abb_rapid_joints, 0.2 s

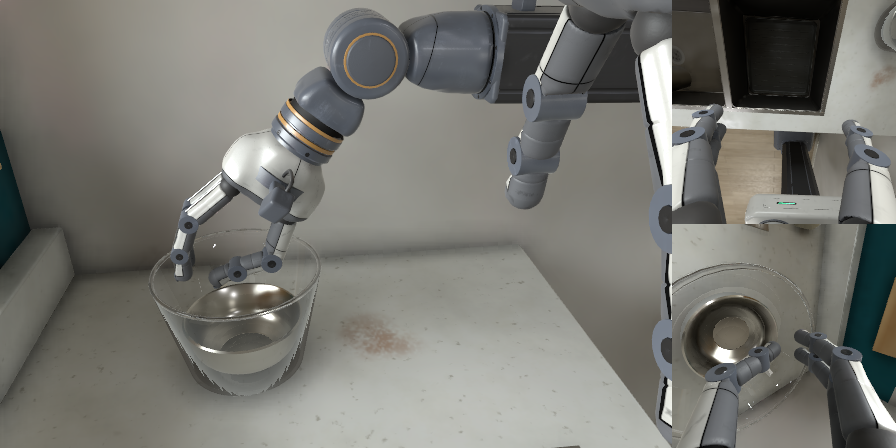R joints -2 93 230 -1 -55 0, 851 -150 115, 61 1 -79, 79 3 61, 15, tips 0 -12 144, 12 20 150, -12 19 150. L joints -1 114 235 0 -114 91, 652 158 290, 0 0 -100, 0 -100 0, 126, tips 0 75 145, 12 -74 147, -12 -74 147. Torso joints 678. Camera 765 340 405, -7 -89 -46, -100 9 -3
T_ROB_R: MoveAbsJ [-1.6,93.2,230.2,-0.5,-55.2,-0.2], vmax, fine, tool0;
T_ROB_R: g_MoveTo 14.5;
T_ROB_R: Set_thumb [0.0,-12.2,144.4];
T_ROB_R: Set_index [11.5,19.6,150.4];
T_ROB_R: Set_middle [-11.5,19.2,150.2];
T_ROB_L: MoveAbsJ [-1.2,113.6,235.3,-0.1,-113.6,91.2], vmax, fine, tool0;
T_ROB_L: g_MoveTo 126.1;
T_ROB_L: Set_thumb [0.0,75.2,145.4];
T_ROB_L: Set_index [11.5,-74.1,146.5];
T_ROB_L: Set_middle [-11.5,-74.1,146.5];
Set_torso [678.4];

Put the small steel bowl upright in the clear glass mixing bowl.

T_ROB_R: MoveAbsJ [-1.6,97.0,216.5,-0.4,-59.8,-0.3], vmax, fine, tool0;
T_ROB_R: g_MoveTo 42.7;
T_ROB_R: Set_thumb [0.0,-33.1,145.4];
T_ROB_R: Set_index [11.5,33.6,147.2];
T_ROB_R: Set_middle [-11.5,33.8,147.1];
